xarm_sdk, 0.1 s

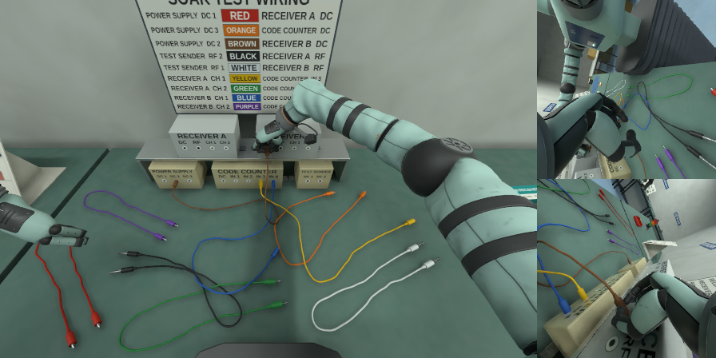R 632 9 155, 27 3 -96, -14 99 0, 3, tips 18 27 91, 15 47 93, 6 38 53. L 331 353 202, 32 -12 -94, 35 94 -1, 8, tips 14 -24 90, 15 -55 92, 5 -36 62. Base. Head 0 39. Camera 148 2 554, 68 0 -73, 0 -100 0
right.set_servo_cartesian([631.7, 9.0, 155.3, -179.7, 15.7, -171.7])
right.set_gripper_position(31)
right.move_thumb(17.9, 27.1, 91.5)
right.move_index(15.3, 47.1, 92.5)
right.move_middle(5.5, 38.2, 53.1)
left.set_servo_cartesian([330.8, 352.9, 201.6, -179.6, 20.3, 159.9])
left.set_gripper_position(87)
left.move_thumb(14.4, -24.5, 90.3)
left.move_index(14.8, -54.6, 91.8)
left.move_middle(4.8, -36.0, 61.8)
base.move(0.0, 0.0, 0.0)
head.move(0.0, 39.0)

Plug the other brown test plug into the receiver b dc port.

right.set_servo_cartesian([639.4, 7.1, 153.7, -179.7, 15.7, -171.4])
right.set_gripper_position(2)
right.move_thumb(16.8, 48.9, 76.6)
right.move_index(20.6, 27.2, 76.7)
right.move_middle(5.5, 37.5, 53.8)
left.set_servo_cartesian([332.0, 353.0, 201.1, -179.6, 20.2, 160.0])
left.move_thumb(14.8, -24.6, 90.3)
left.move_index(14.4, -55.0, 91.6)
left.move_middle(5.2, -36.2, 61.5)
base.move(0.1, -0.1, 0.0)
